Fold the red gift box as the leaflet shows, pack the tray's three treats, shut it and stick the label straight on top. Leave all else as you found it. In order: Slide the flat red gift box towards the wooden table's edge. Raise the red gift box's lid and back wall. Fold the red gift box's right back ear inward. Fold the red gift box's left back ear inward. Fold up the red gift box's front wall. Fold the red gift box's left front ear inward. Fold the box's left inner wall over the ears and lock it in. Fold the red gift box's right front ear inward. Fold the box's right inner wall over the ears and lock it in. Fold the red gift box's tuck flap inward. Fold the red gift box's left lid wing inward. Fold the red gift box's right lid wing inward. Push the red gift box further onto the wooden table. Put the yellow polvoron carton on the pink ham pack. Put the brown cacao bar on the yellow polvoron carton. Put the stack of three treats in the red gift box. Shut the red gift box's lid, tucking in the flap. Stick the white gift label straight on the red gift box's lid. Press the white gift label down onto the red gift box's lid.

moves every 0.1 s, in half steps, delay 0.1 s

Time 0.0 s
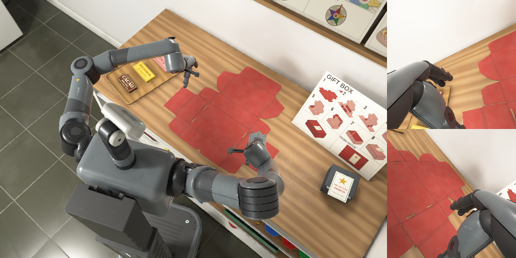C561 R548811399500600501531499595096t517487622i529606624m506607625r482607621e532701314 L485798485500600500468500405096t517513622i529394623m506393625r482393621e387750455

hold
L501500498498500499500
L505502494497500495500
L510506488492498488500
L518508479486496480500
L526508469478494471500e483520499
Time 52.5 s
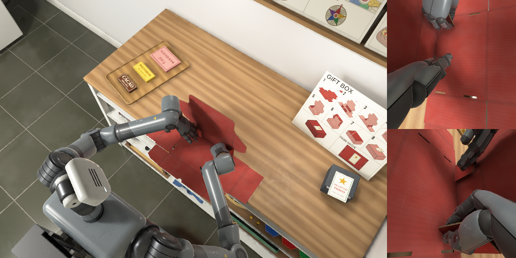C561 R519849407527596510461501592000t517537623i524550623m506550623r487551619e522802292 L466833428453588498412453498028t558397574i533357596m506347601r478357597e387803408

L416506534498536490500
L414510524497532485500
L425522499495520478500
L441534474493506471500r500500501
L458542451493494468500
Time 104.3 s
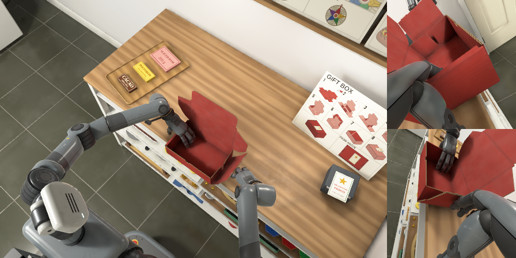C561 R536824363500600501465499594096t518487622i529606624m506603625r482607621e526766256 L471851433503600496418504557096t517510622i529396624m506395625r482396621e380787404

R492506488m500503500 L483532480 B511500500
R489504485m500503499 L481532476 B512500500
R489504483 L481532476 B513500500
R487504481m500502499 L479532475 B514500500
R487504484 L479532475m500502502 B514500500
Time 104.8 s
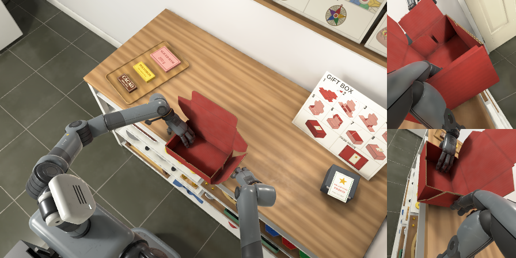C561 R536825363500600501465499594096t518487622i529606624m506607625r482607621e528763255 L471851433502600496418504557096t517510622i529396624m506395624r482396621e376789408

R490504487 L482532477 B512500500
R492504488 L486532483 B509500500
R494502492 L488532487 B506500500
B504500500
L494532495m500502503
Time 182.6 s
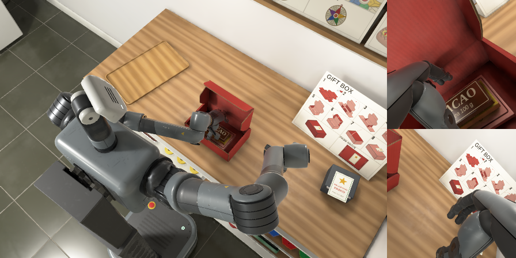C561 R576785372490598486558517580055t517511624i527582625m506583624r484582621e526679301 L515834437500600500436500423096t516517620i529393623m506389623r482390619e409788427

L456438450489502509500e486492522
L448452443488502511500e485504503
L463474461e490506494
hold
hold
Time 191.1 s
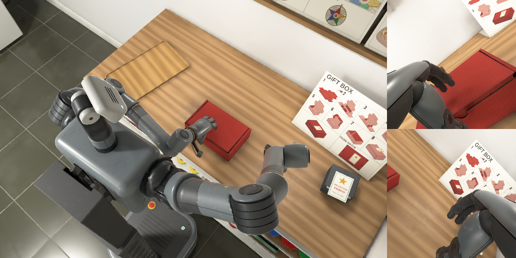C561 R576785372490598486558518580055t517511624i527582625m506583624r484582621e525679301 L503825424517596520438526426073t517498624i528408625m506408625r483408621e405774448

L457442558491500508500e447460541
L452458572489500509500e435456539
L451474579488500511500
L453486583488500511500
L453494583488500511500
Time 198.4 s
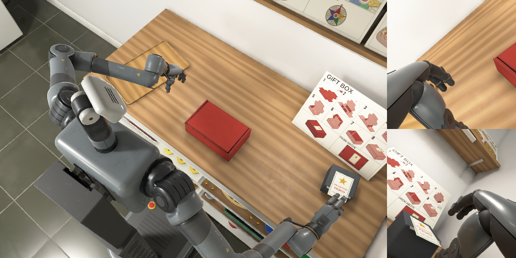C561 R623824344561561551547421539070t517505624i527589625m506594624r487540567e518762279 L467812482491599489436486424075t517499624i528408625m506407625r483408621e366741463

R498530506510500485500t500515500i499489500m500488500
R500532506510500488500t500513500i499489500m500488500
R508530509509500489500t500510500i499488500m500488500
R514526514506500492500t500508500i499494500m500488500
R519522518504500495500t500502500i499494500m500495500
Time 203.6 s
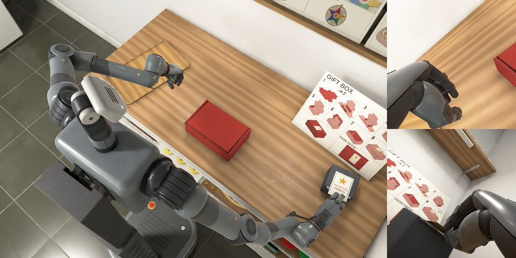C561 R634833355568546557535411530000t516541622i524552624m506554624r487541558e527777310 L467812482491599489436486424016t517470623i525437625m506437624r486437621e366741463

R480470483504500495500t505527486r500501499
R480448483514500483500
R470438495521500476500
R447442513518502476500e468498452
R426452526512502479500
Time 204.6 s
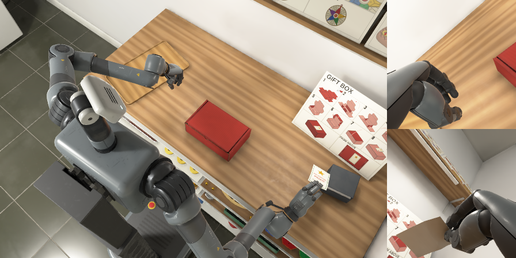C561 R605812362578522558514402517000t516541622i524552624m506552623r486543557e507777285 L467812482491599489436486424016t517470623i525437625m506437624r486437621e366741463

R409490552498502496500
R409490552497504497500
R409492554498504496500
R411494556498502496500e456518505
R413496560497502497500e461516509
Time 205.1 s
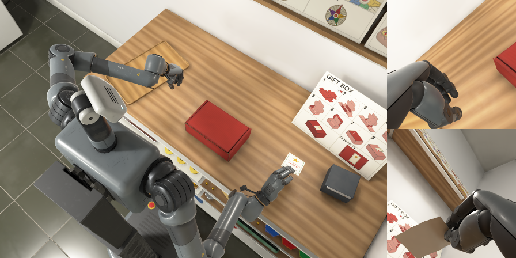C561 R580809376582520554512402518000t516541622i524552624m506552623r486543557e491781282 L467812482491599489436486424016t517470623i525437625m506437624r486437621e366741463

R416496560497502497500
R414498561498502496500
R414500561498502496500
R415500564497502497500
R418502566498502499500e467520533
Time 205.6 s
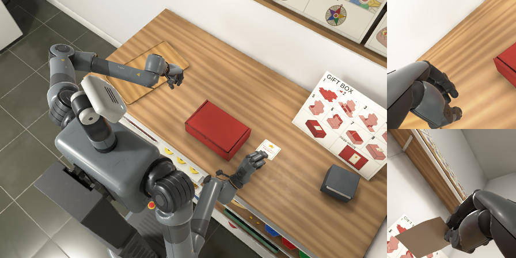C561 R556808392584519551509403521000t516541622i524552624m506552623r486543557e478787288 L467812482491599489436486424016t517470623i525437625m506437624r486437621e366741463

R420502566498502499500
R420504566497502497500
R420506566e477520546
R421506569498500499500e504518542
R421508569498502499500e529520543
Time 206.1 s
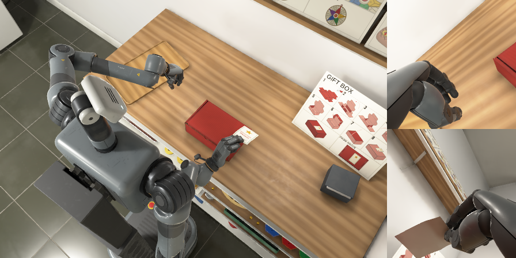C561 R534809411586518548508403522000t516541622i524552624m506552623r486543557e469793299 L467812482491599489436486424016t517470623i525437625m506437624r486437621e366741463

R423512569497502497500e540520552
R434526562497502497500e548520561 L498500499
R451546555e554516569 L497500497
R471544538498500499500e543510557 L495500496
R490522518e519504527
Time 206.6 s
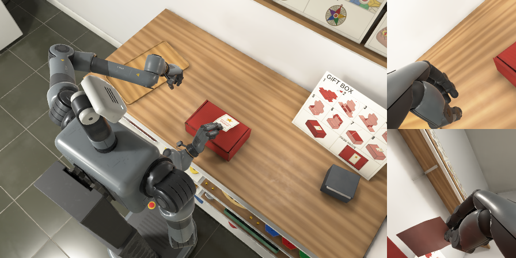C561 R515815428587517546507403524000t516541622i524552624m506552623r486543557e480798315 L467812482491599489436486424016t517470623i525437625m506437624r486437621e366741463

Re503500505
Rt505526487i498481491m500487493 L501498498
R500498497
hold
hold
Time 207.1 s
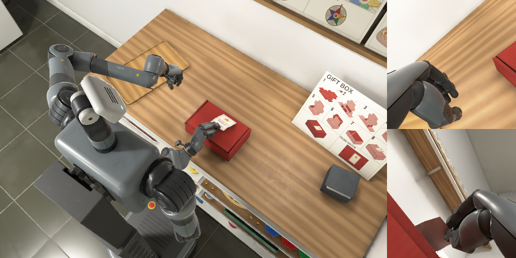C561 R513818430587517546506403524000t516541622i524552624m506552623r486543557e483798318 L467811481491599489436486424016t517470623i525437625m506437624r486437621e366741463

hold
R500500500
hold
R502500501
hold
hold
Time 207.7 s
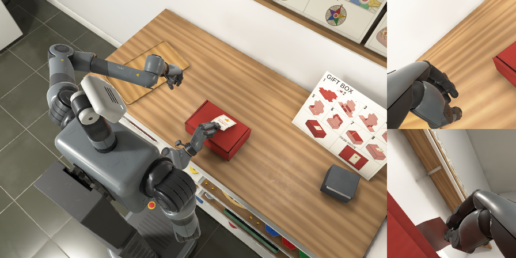C561 R514818431587517546506403524000t516541622i524552624m506551623r486543557e483798318 L467812481491599489436486424016t517470623i525437625m506437624r486437621e366741463

hold
R500510500499502502500t505524489i499483492m500490494
R498520499t504517493i499487494m500493496
R498522499500500503500t503512495i499489495m500495497
R498522499499500504500t503509497i499491496m500497498
R500522497496502505500t502507498i499492497m500498499
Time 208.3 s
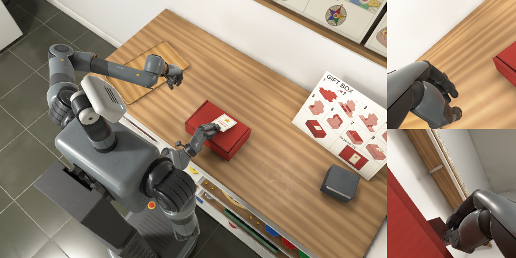C561 R513821431587518546508403524000t517540622i524552624m506552624r486543557e482798320 L467812481491599489436486424016t517470623i525437625m506437624r486437621e366741463

R498520496496502505500t502505498i499493497
Rt502505499i500494498m500498500
Rt502504499m500499500
Ri500496498m500499499
R500500500t501504499
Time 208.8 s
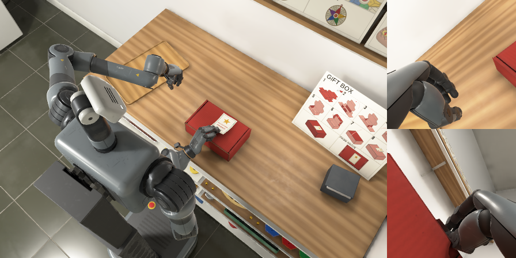C561 R513825430587522545511404526000t517539623i524551624m506553624r486543557e481799320 L467812481491599489436486424016t517470623i525437625m506437624r486437621e366741463

Rt501503499 L505502497
L533504476501500498500
Ri500497499 L565506458505500497500e553530508
Rr500500501 L579508449507500495500e567536507
Rm500499500 L581510448505500497500e571538503
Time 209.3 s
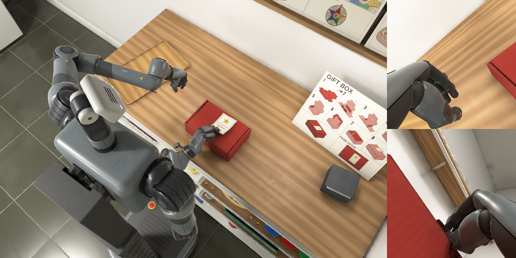C561 R513825430587522545511404527000t517538623i524551624m506553624r486543557e481799320 L474812477492599491436488424016t517470623i525437625m506437624r486437621e372744464

L579510447504500495500e575536498
L579508447505500494500e576532494
L579508447505500494500e577530489
L576512447504500495500e578528485
L578512448505500497500
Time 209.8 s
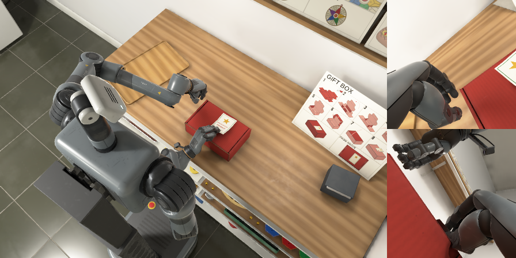C561 R513825430587522544511404526000t517538623i524551624m506553624r486543557e481798320 L496815462497600496435494424016t517470623i525437625m506437624r486437621e392754463

L578514448507500495500
L576518447
L574524447504500495500e575518464
L567536449e569516462
L557548454
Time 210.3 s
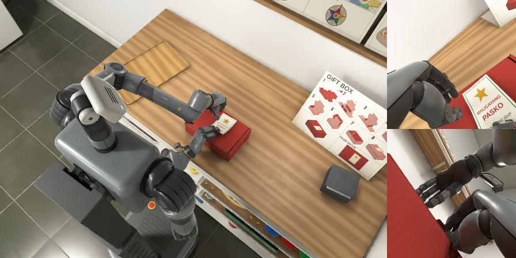C561 R513825430587522545511404526000t517538623i524551624m506553624r486543557e481799320 L517820448500600500436500424016t517470623i525437625m506437624r486437621e414760455

L533542473
L509532492
R500500500500500500500 L499528502
L497526500
Rt500505499m500498499 L497520500t500499500
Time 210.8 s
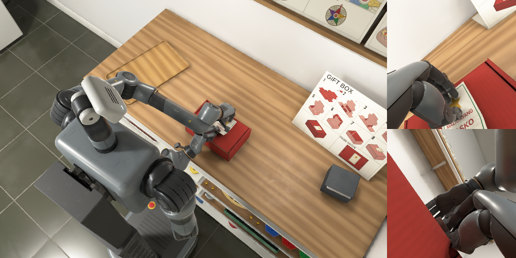C561 R513825430587522544511404527000t517537623i524551624m506553624r486543557e481799320 L526830442500600500435501424017t517470623i525437625m506437624r486437621e423764448

Rt499507498
hold
Rt499508498
Rt500506499i500498500
R500494500t500502500i500499500
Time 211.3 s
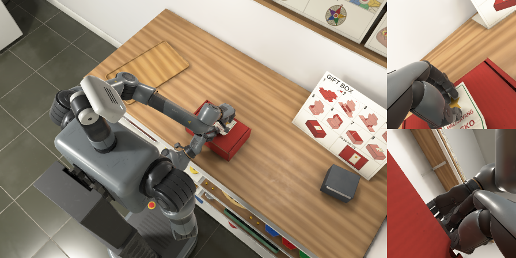C561 R513826430587522544511404527000t517536624i524551624m506551623r486543557e481799320 L526830442501600500435501424017t517470623i525437624m506437624r486437621e423765448

R500492500t500499500i500500499m500501500 Lt500498500
R500492500t500498499i500501499m500502500
R500492500t500499499i500503500m500503500
R500492500t500499499i500504500m500503500
R498492499t500498499i501508500m500508500r500499501 Lt501498500i500500501
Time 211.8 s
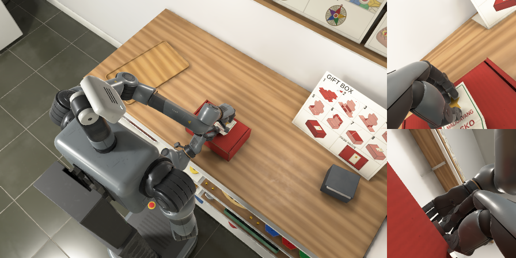C561 R513824430587522545511404526007t518530624i524553624m506553623r486543557e480799319 L526830442501600500436501424017t516470624i525437624m506437624r486437621e423765448

R491494489t499496499i501511501m500511501r500499505
R483498480i501510501r500498506
R478498476t497502498r500499506e497496479 Lt501497500
R475498474t497504498r500499504e497496479 L495516503502500501500i500497501
R474498472t497507498m500501500r500500503 Li500496500
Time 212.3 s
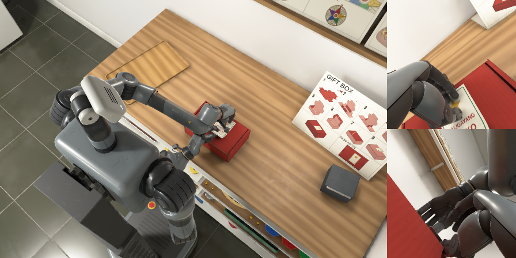C561 R511823427587522545511404526029t519520624i525565624m506565624r487541564e480798316 L526830441501600500435501424018t516473624i525439625m506437624r486437621e423765448

R474498472t496509497 Lt502491498
R480498483t497510498r500500501 Lt502489498
Rt500504500 Lt502489497
R505502504t501501501
hold
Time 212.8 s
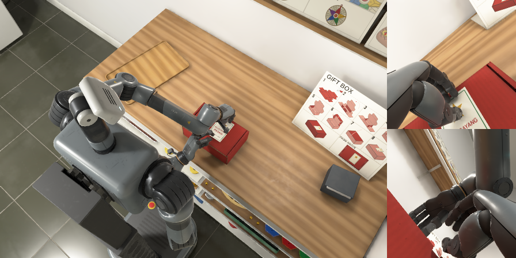C561 R506823422587522545511404526020t516529622i525565624m506565624r487540567e478797312 L526830441501600501435501424013t518467623i525437624m506438624r486437621e423765448

R504500495t501495501i500505500m500505500 Lt500501500
R518484463t501490501i501510500m500510500 Lt499502501i500496502m500498501
R538470433t501485500i501515500m500515500 L493512502t499503501m500497501
R558470426t500483500i502517500m500516500e533470421 L488502495t499504501
R575476433t500482500i502517500m500517500 L483492489502498501500t499503501i500496501
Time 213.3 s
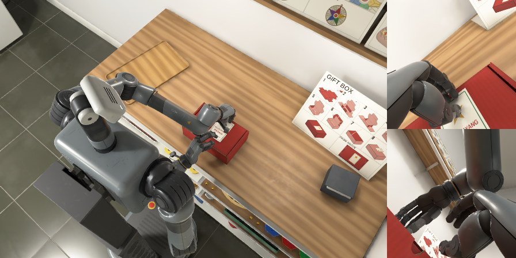C561 R512819412587522545511404527045t517517623i526578624m506578624r487540567e482793299 L525830441502600501435502424014t517467623i525437625m506437624r486437621e422765448

R583478442t500482500i502517500m500517500 L478488479504498498500m500501500
R585478443t500485500i501514501m500517500 L472490471505498497500i500501499m500501500
R585480443t500485498i501511500m500515500e539462454 L469496466i500502499e485506503
R586482445i501507499e542462460 L470502464501498498500e487506502
R588484446i500505499e537462463 L473506464i500501500e488508498
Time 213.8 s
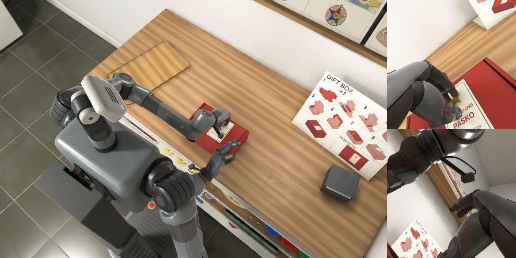C561 R532813397587522545511404527093t517493623i529601625m506603625r487540567e491785287 L519828435503600504436505423017t517469624i525436625m506437625r486437621e419767449

R583484452e530464468 L475508468
R550488472 L484512481
R513496490 L494516495
L497516500
L499520502
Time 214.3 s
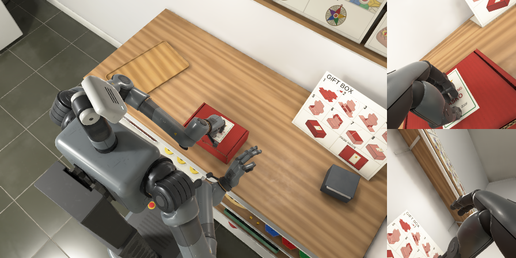C561 R549810387587522545511404526096t517487622i529606623m506607625r487540567e497778280 L514830428504600504437506423016t516469624i525436625m506437625r486437621e416769448

R502502501 L500520503502500501500t501501500
Lt501502500
Lt501503501
hold
Lt502503501
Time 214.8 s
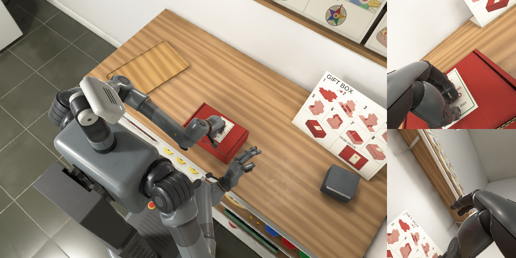C561 R548810387587522545511404526096t517487622i529606623m506607625r487540567e497778280 L514830428504600505437506423015t516468623i525436625m506437625r486437621e417769448

Lt502503501
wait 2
R505504504 Lt502504502
R506504505
Lt503504502
hold
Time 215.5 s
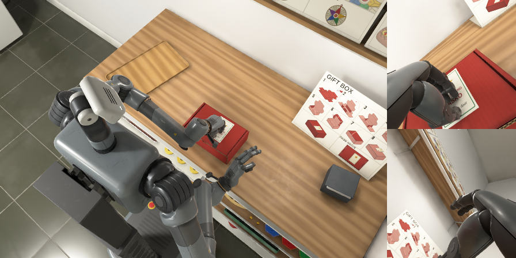C561 R549810387587522545511404526096t517487622i529606623m506607625r487540567e497778281 L514830428504600504437506423016t516469623i525436625m506437625r486437621e417769448

hold
hold
Lt502505501
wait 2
Lt503505501
L499518502t503506501i500499500m500498500r500498500
L499500502t503513501i501493500m500493500r499493500
L499476502t503521500i501488500m500488500r499490500
L491442511t501524499i501484500m500485500r499489500e489478522
L475420521500500500500t498515499i502483500m500484500r499487500e476468535
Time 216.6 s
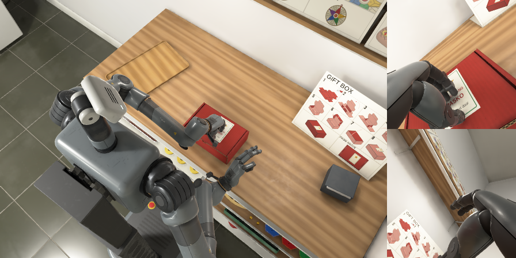C561 R549811388587522544511404526096t517487622i529606623m506607625r487540567e497778281 L514828428504600504437506423034t520481624i526430625m506430625r485430621e416769449

L455430538499500502500t497512500i502483500m500482500r499485501e454470539
L439452556496500505500t497512500i502484500m500482500r498482501e434472541
L433472567493500505500t499514499i502484500m500482500r498479499e422472536
L431486570492500506500t500513497i501486498m500485499r498481498e416472531
L428494570494500508500t500508498e416470526
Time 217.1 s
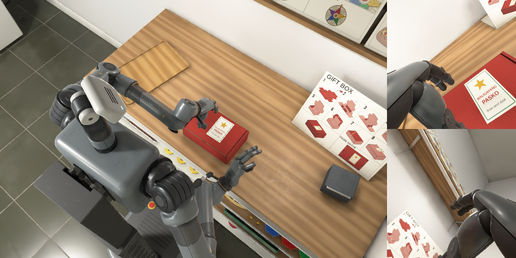C561 R549810388587522545511404526096t517487622i529606623m506607625r487540567e497778281 L500812442501600501437502423092t517508623i529399625m506399625r483401622e397759460

L428496570495500506500i500497499e416466518
L428496570493500505500m500498500e419462512
L428498570492500506500
L428502570492500506500
L428502570492500506500
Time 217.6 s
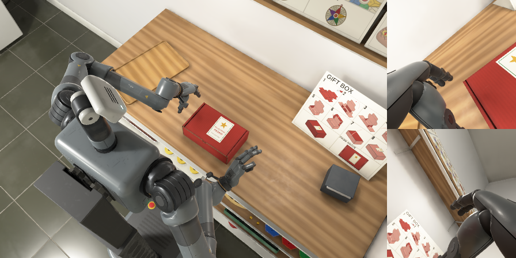C561 R549810388587522545511404526096t517487622i529606623m506607625r487540567e497778281 L481811459496600495436494423096t517513622i529394623m506392624r482393620e379751463

L428500570495498506500
L429500568495498506500e444450495
L453498547496500505500e466462497
hold
hold
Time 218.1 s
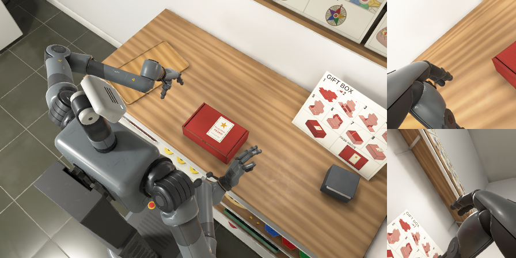C561 R549810388587522545511404526096t517487622i529606623m506607625r487540567e497778281 L463811476492599489437486423096t517513621i529394623m506392624r482393620e362740462

hold
hold
hold
hold
hold
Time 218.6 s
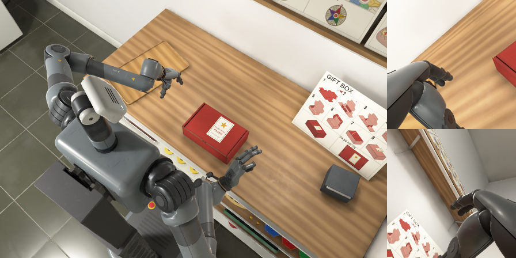C561 R549810388587522544511404526096t517487622i529606623m506607625r487540567e497778281 L463811477491599489437486423096t517513621i529394623m506392624r482393620e362740462

hold
L500500500
hold
hold
hold
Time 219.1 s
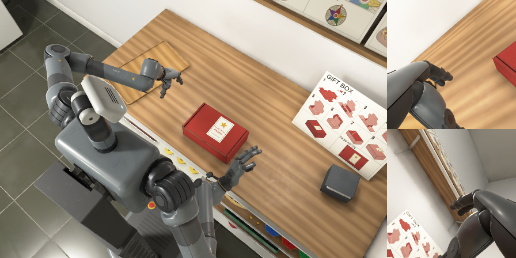C561 R549811388587522544511404526096t517487622i529606623m506607625r487540567e497778281 L463811477491599489437486423096t517513621i529394623m506392624r482393620e362740462

hold
hold
hold
hold
hold
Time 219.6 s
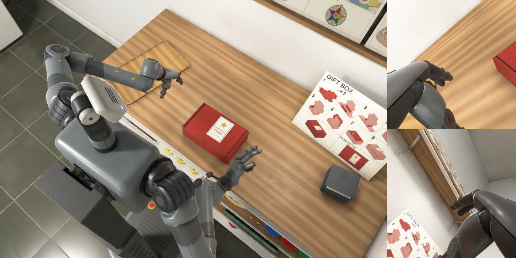C561 R549811388587522544511404526096t517487622i529606623m506607625r487540567e497778281 L463811477491599489437486423096t517513621i529394623m506392624r482393620e362740462

done
